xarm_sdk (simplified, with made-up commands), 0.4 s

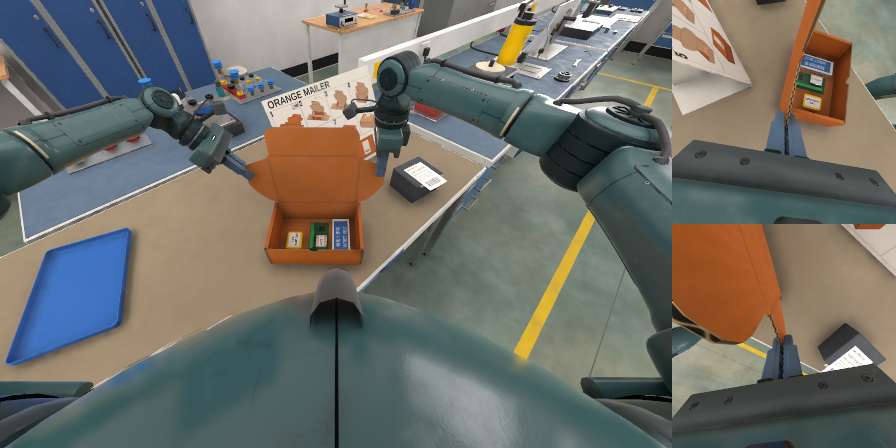R 562 -108 993, -2 1 -100, 100 -5 -2, 3. L 565 221 980, 1 -63 -78, -100 -3 2, 2. Base. Head 0 52. Camera 105 0 1362, 62 0 -79, 0 -100 0
right.set_servo_cartesian([562.4, -107.9, 993.0, -178.7, -0.7, 86.8])
right.set_gripper_position(20)
left.set_servo_cartesian([564.6, 220.6, 980.4, 178.9, -38.7, -87.5])
left.set_gripper_position(17)
base.move(0.0, 0.0, 0.0)
head.move(0.1, 52.0)

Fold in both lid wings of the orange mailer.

right.set_servo_cartesian([544.1, -105.4, 993.1, -180.5, -0.9, 70.1])
right.set_gripper_position(37)
left.set_servo_cartesian([544.3, 217.5, 979.5, 181.3, -38.9, -72.4])
left.set_gripper_position(36)
base.move(-0.1, -0.1, 0.0)
